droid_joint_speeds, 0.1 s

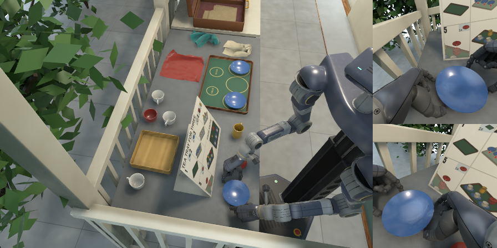R joints -7 -14 -9 107 10 -51 21, 392 -45 19, 0 42 -91, 100 -1 0, 49, tips 16 3 125, 15 91 125, 6 44 75, -10 40 66, -22 39 60. L joints -3 -15 -1 108 22 -54 5, 392 96 18, -1 -43 -90, -100 0 1, 49, tips 15 -3 125, 15 -90 126, 6 -44 75, -10 -40 66, -22 -39 60. Torso joints 632. Base. Camera 719 426 1270, -11 -56 -82, -98 19 0

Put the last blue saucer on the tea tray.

[-0.02, 0.01, -0.08, -0.03, -0.11, 0.04, 0.13, 0.49, 0.000, 0.000, 0.000, 0.000, 0.000, 0.000, 0.000, 0.000, 0.000, 0.000, 0.000, 0.000, 0.000, 0.000, 0.000, -0.02, -0.01, -0.06, -0.03, -0.06, 0.06, 0.08, 0.49, 0.000, 0.000, 0.000, 0.000, 0.000, 0.000, 0.000, 0.000, 0.000, 0.000, 0.000, 0.000, 0.000, 0.000, 0.000, 0.000, 0.000, 0.000, 0.00]
